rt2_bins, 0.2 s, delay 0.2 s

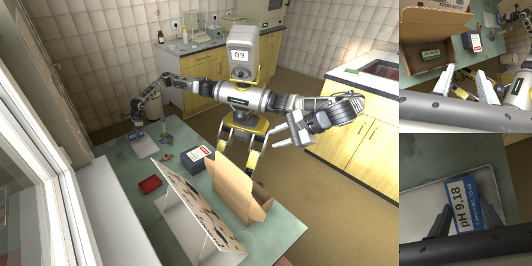R 376 -556 36, 23 -12 -96, -49 -87 -1, 49. L 435 255 363, 0 -71 -71, -71 -50 50, 40. Base. Camera 1022 307 831, -66 -40 -63, -49 87 -4

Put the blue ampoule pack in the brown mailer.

0 139 152 154 127 129 161 148 128 128 128 128 128 128 162 128 128 128
